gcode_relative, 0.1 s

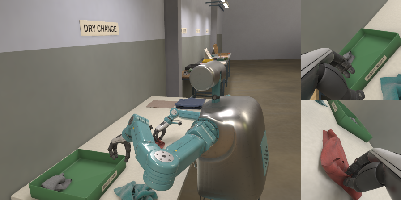R 556 -256 826, 11 17 -98, 51 84 20, 1, tips 16 46 123, 22 62 125, 4 62 124. L 417 337 1021, 8 0 -100, -100 0 -8, 43, tips 15 -18 124, 21 -75 125, 4 -76 126. Base. Camera -203 1063 1539, 51 -82 -26, -86 -51 -5

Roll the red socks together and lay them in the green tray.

T1 G91 G1 X-0.1 Y1.6 Z4.8 A-1.9 B1.2 C0.9 S0.0
T2 G91 G1 X0.0 Y0.0 Z0.0 A0.0 B0.0 C0.0 S42.9
